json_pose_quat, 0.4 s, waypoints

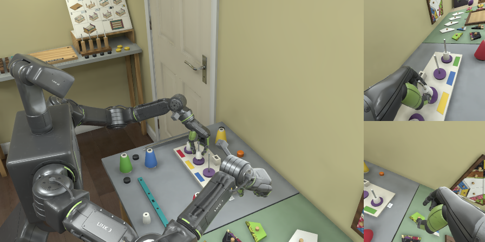R 595 -236 195, -4 30 -95, 99 13 0, 23, tips 15 20 124, 15 73 125, 7 43 74, -10 40 66, -22 39 59. L 560 147 67, -14 -24 -96, -86 50 0, 10, tips 15 -29 124, 15 -63 125, 6 -45 63, -10 -42 56, -22 -42 51. Base. Camera 196 -945 978, 22 81 -55, 96 -28 -3
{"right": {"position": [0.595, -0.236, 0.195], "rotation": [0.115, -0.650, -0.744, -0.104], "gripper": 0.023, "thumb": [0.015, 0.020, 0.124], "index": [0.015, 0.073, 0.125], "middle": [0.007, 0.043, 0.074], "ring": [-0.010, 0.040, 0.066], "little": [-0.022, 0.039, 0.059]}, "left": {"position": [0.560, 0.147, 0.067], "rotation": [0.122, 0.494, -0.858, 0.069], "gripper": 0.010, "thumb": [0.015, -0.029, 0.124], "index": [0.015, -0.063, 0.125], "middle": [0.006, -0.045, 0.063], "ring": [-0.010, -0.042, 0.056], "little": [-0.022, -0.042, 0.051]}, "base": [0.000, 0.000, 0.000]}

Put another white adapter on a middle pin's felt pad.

{"right": {"position": [0.594, -0.236, 0.195], "gripper": 0.024, "thumb": [0.016, 0.020, 0.124], "little": [-0.021, 0.039, 0.060]}, "left": {"position": [0.560, 0.147, 0.054], "rotation": [0.121, 0.494, -0.858, 0.069], "gripper": 0.000, "thumb": [0.016, -0.040, 0.121], "index": [0.016, -0.053, 0.122], "ring": [-0.011, -0.042, 0.056]}}
